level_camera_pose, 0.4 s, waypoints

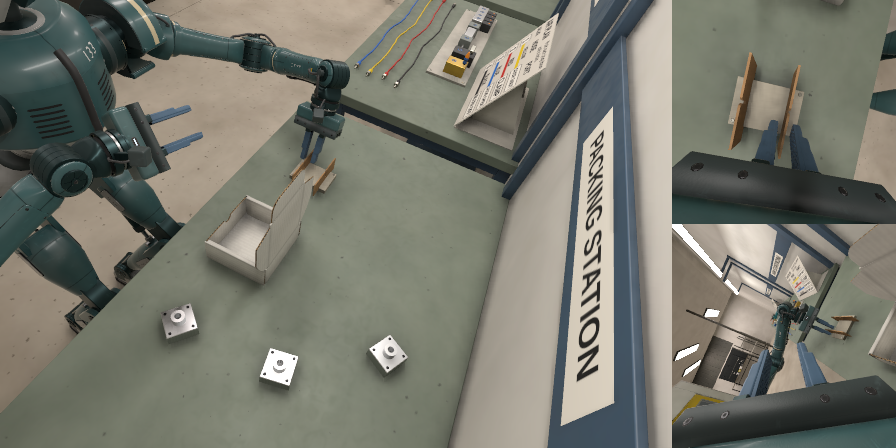R -180 478 585, 65 9 75, 45 75 -48, 36. L 46 707 801, -15 94 -30, -91 0 42, 18. Base. Camera 747, 12 76 63, 99 -16 0
R455620396565509575545575452036 L512677450485594470409500542018 B500500500

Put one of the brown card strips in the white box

R455620396565508575546576453036 L512677450485594470409499542000 B500501500
